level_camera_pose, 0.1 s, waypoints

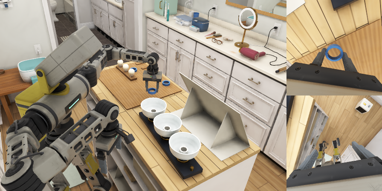R -114 670 612, 0 100 0, -33 0 -94, 110. L 55 803 1285, 0 100 1, -99 0 16, 53. Base. Camera 881, 0 55 83, 100 0 0
R472668403500600500467500406110 L514701571500600501401500516053 B500500500

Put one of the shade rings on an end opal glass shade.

L515686551500600500401500517042
